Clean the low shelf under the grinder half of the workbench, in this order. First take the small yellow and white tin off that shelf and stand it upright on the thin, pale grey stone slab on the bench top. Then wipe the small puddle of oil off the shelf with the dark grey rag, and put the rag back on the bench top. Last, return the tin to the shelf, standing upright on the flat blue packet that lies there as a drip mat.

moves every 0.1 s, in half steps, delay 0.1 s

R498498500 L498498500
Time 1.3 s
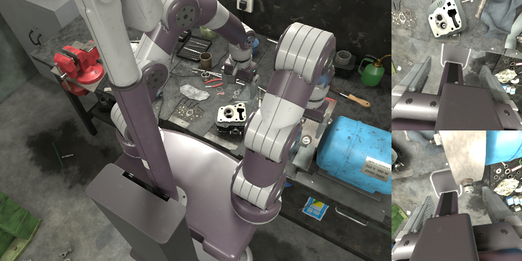C554 R570711395501600501584500445094e543601357 L525713437499600500584500445094e483607409

L496498501
L490498510500496500500
L479500526500488500500
L463500544500482500500
L444498561500476500500
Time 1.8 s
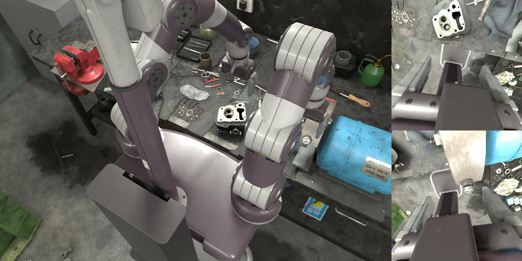C554 R570711395500600501584500445094e544601357 L521713443499600499587500452094e481608411

L427498574500470500500
L407498584502462500500
L387498589502456500500
L365498586502452500500
L346498581502448502500
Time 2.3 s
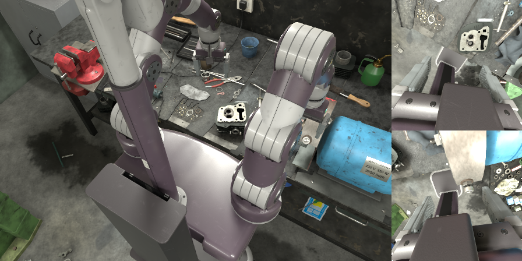C554 R570711395500600501584500445094e544601357 L495713465501600499599499485094e469607421

L330498571502444502500
L315498554502442502500
L304498534502440502500
L300498513501440504500
L302498491501440504500
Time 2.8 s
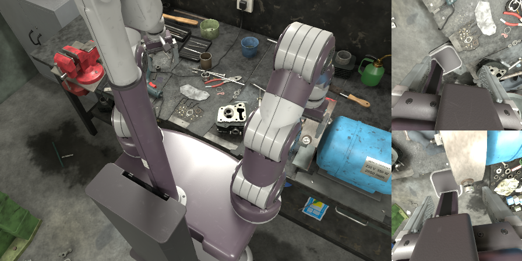C554 R570711395500600501584500445094e544601357 L446713478502600499592499538094e446608427

L310498470501440504500
L322498452501444504500
L337498438499448504500
L355498430499450504500
L374498425499456504500
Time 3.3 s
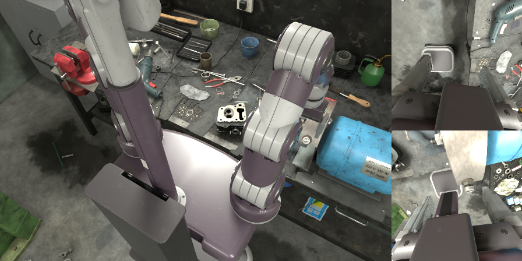C554 R570711395501600501584500445094e544601357 L401714466502600500562499578094e425608421

L396498425499462504500
L418498429500468502500
L438498441500474502500
L458498455498482502500
L475498471498488502500
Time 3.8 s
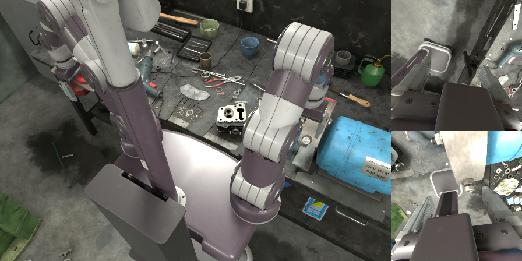C554 R569711395501600501584500445094e544601357 L379714449502600500538500592094e415608414

L490498486
hold
L502498498500500502500
hold
hold
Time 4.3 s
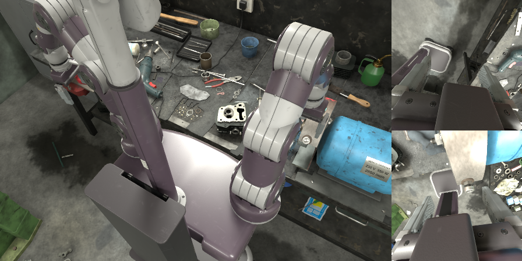C554 R570711395501600501584500445094e544601357 L379714448501600499536500593094e415608413

R499498504504498499500 L500496498
R491492525513496498500
R477480559523492496500
R462464593538488493500
R449444620551484491500
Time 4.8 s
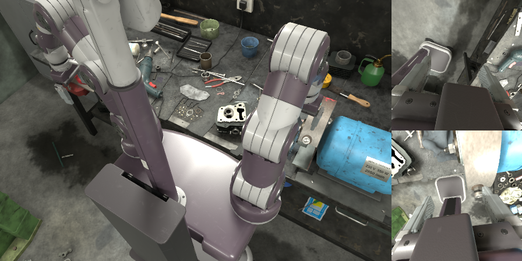C554 R565707407503598517587506451094e540600356 L379713448500600499537500593094e415608413

R435420636561482487500
R425392638570484483500
R419366627573488479500e456482451
R417348602574494477500e462482444
R420338568568502476500e468486433
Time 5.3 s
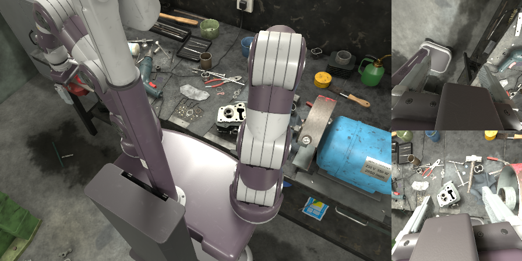C554 R545678441513569571594514469094e529596346 L378713448500600499537500593094e415607414

R430342527557512478500
R446362486544520482500
R462392452529524485500
R475428428512526490500 L502498498
R486460414497526493500
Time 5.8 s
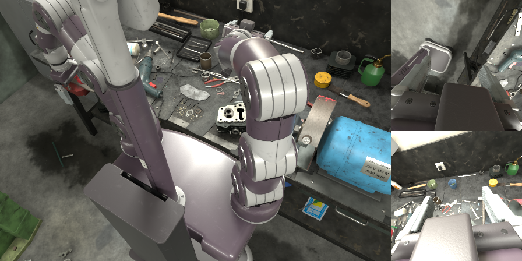C554 R531646436537539585589511456094e528594327 L378713448501600499537500593094e415607414

R491486409487522495500
R492504413480518498500
R494512424478512500500
R497514440480508500500
R499510461486506499500
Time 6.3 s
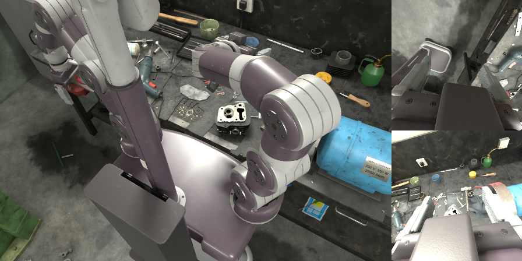C554 R529646415548550572582502443094e535595318 L378713448501600499537500593094e415608414

R501504482
R503502494
hold
hold
hold
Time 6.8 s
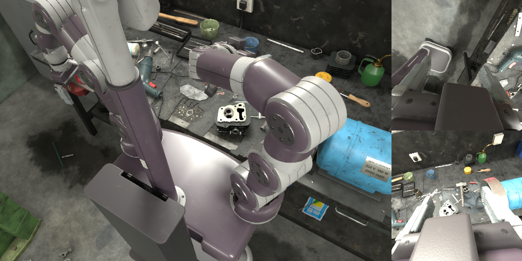C554 R529647413550552570582500442094e536595318 L378713448501600499537500593094e415608414

hold
R502498498
R505498497
hold
hold
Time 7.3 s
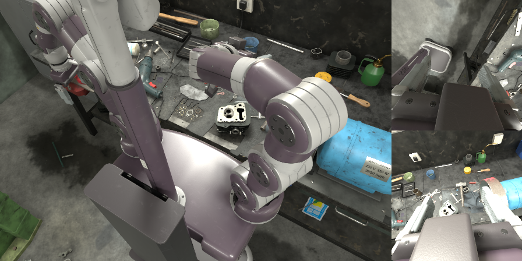C554 R529647412550552570581500442094e536595317 L378713448501600499537500593094e415608414

hold
R490500486
R478500475500502500500
R473500470
R477500471500502500500
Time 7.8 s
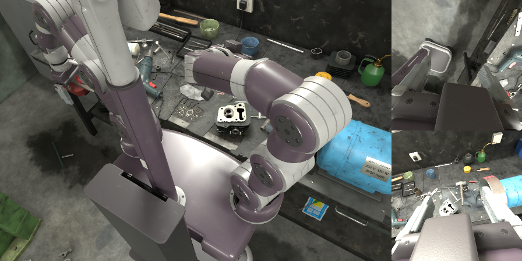C554 R525647408550552569581500441094e538595318 L378713448501600499537500593094e415608414

R487500481
hold
R502500498
hold
hold
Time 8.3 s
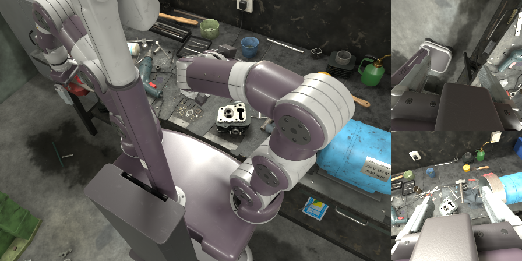C554 R523647406551552569581500441094e539595319 L378713448501600499537500593094e415608414

R502504498e500508500 L502502498e500504500
R502512498e500516500 L502510498e500512500
R502520498e500522500 L502520498e500522500
R502526500e500528500 L502526500e500530500
R502536500e500536500 L502534500e500536502
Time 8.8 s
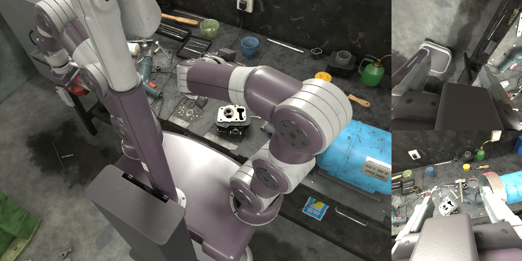C554 R523651406551552569581500441094e539600319 L378718448501600499537500593094e415612414

R504544499e500540502 L502542498e498540502
R504548499e498538502 L502548498e495542503
R502542498e498536502 L502542498e498540502
R502538498e500536502 L502536498e500538500
R502538498e500536500 L502536498e500538500
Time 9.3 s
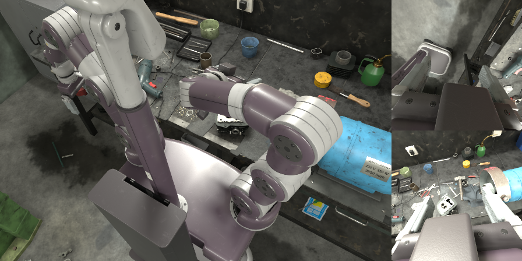C554 R523663406551552569581500441094e538610320 L378730448501600499537500593094e414623414

R502536498e500538500 L502534498e500536500
R502536498e500538500 L502536500e500538500
R502538498e500538500 L502536500e500538500
R502538498e500538502 L502536500e500538500
R502536500e500538500 L502536498e500538500
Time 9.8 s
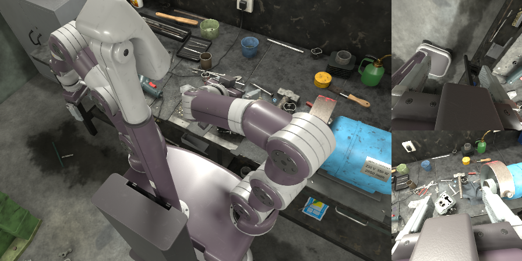C554 R523674406551552569581500441094e538620320 L378740448501600499537500593094e414633414

R502536500e500538500 L502536498e500538500
R502536498e500538500 L502536498e500538500
R502538498e500538500 L502536498e500538500
R502538498e500538500 L502536500e500538500
R502538498e500538500 L502536500e500538500
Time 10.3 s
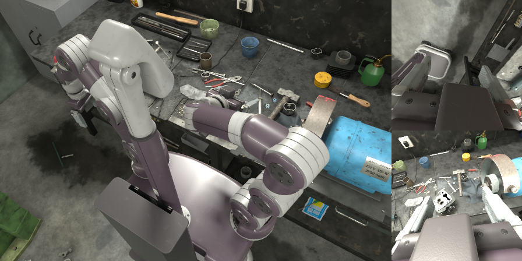C554 R523684406551552569581500441094e538630320 L378750448501600499537500593094e414643414

R502538498e500538500 L502536498e500538500
R502538498e500538500 L502536498e500538500
R502536500e500538500 L502536498e500538500
R502536500e500538500 L502536500e500538500
R502536498e500538500 L500534500e500538500
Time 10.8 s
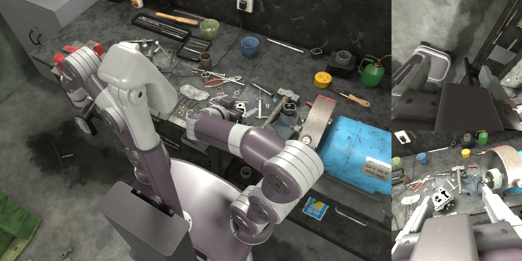C554 R523694406551552569581500441094e538641320 L379761448501600499537500593094e414653414

R502538498e500536500 L500536500e500538500
R502536498e500536500 L502536498e500538500
R502534498e500536500 L502532498e500536500
R502534498e500536500 L502532500e500534500
R502536500e500536500 L502534498e500536500
